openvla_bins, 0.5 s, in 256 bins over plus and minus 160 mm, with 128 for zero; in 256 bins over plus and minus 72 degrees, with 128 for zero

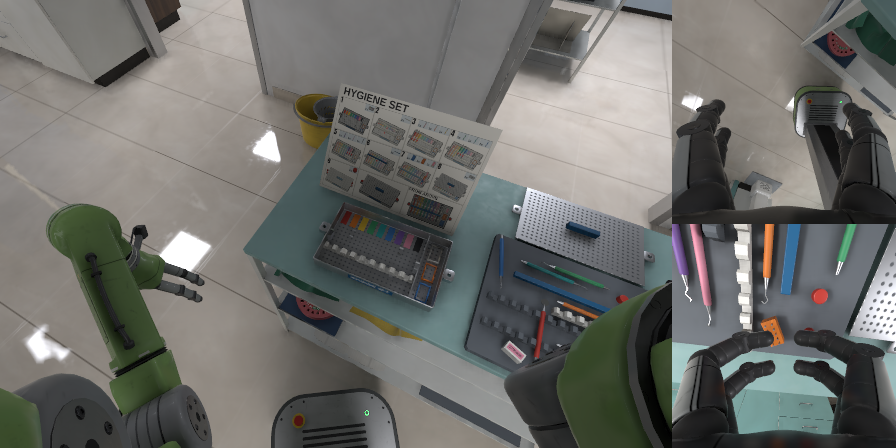R 728 206 700, 1 54 84, 30 -80 52, 19, tips 18 -17 130, 18 18 130, -18 18 130, -18 -18 131. L -369 147 684, 0 54 84, 100 -8 5, 126, tips 18 74 147, 18 -74 147, -18 -74 147, -18 74 147. Base. Head -6 57. Camera 1642, 0 -54 -84

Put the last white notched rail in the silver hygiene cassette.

128 128 128 128 128 128 39 128 128 128 128 128 128 128 128 128 128 128 128 128 128 128 128 128 128 255 128 128 128 128 128 128 128 128 128 128 128 128 182 200 117 128 128
